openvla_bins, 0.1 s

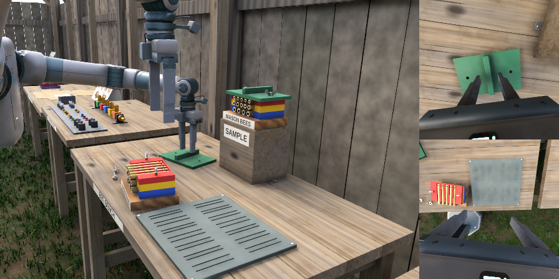R -115 -67 859, -2 96 28, 35 27 -90, 128. L -93 36 1517, -2 96 28, 73 20 -66, 50. Base. Camera 495, 2 -96 -28

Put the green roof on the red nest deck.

128 128 128 128 128 128 255 128 132 129 128 128 128 100 128 128 128
